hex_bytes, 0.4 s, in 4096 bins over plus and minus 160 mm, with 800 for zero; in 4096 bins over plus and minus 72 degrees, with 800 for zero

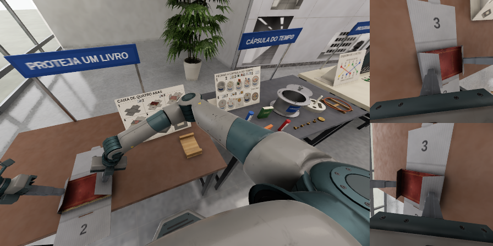R -389 633 204, -48 86 -17, 81 51 29, 0. L -559 620 143, 40 90 14, 85 -43 30, 0. Base. Camera 689, 0 74 67, 100 0 0

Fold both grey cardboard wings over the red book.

7E677388473C7FD810FFA7F78668A68E27FE80DFF5800800800
